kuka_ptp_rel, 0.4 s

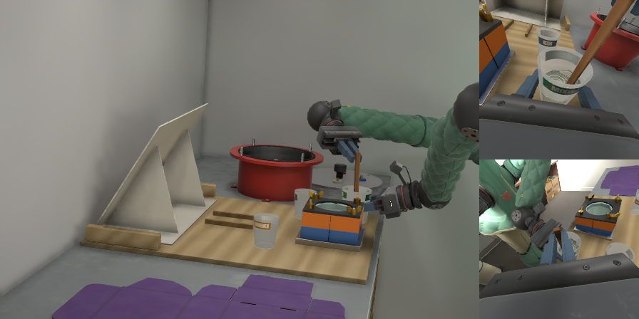R joints 106 87 -97 103 -20 88 -82, 592 -499 170, -18 92 -36, 98 19 1, 11. L joints 116 -15 -112 106 31 -72 -61, 599 -450 51, 82 -47 -32, -50 -86 -1, 68. Torso joints 459. Base. Camera 1300 1447 576, -20 -96 -21, -98 19 7

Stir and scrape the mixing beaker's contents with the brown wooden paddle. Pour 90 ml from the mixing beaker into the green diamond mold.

R: PTP_REL {A1 -2.00, A2 -2.80, A3 1.53, A4 3.16, A5 -0.04, A6 -5.76, A7 1.62}
R: GRIP(0.2)
L: PTP_REL {A1 -0.11, A2 0.00, A3 -0.09, A4 -0.17, A5 -0.02, A6 0.18, A7 -0.04}
L: GRIP(64.0)
SET_base({forward 0.2, left 0.0, turn_left 0.10})
